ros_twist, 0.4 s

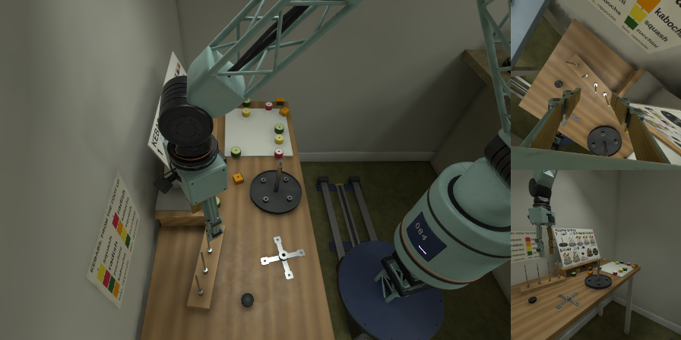R 809 -112 216, -1 0 -100, 30 -95 0, 80. Base. Camera 821 286 874, -20 -61 -77, -96 26 5

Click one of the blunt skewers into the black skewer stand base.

twist: {linear: {x: 0.000, y: 0.000, z: 0.000}, angular: {x: 0.00, y: 0.00, z: 0.00}}
gripper: {position: 0.024}
cmd_vel: {linear: {x: 0.000, y: 0.000}, angular: {z: 0.000}}
